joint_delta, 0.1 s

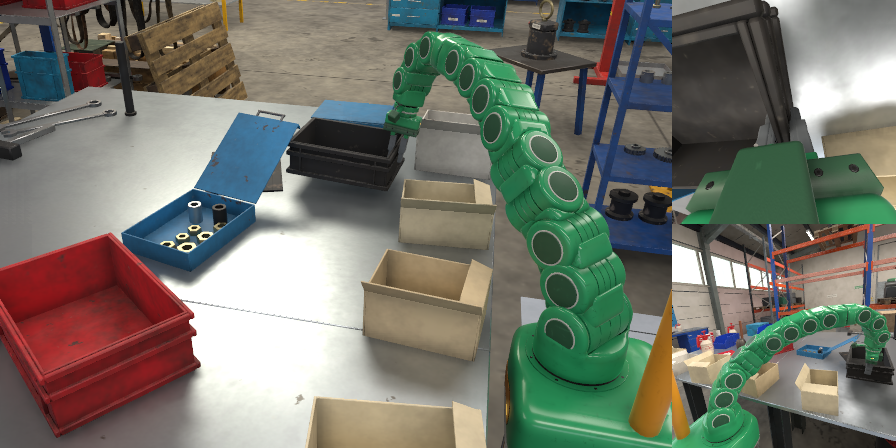R joints 41 18 11 9 -2 31 35, 513 -601 998, 14 12 -98, -99 7 -13, 18. Camera 302 1016 1688, 20 -85 -49, -97 -24 1

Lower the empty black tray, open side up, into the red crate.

R504480506525492481503482
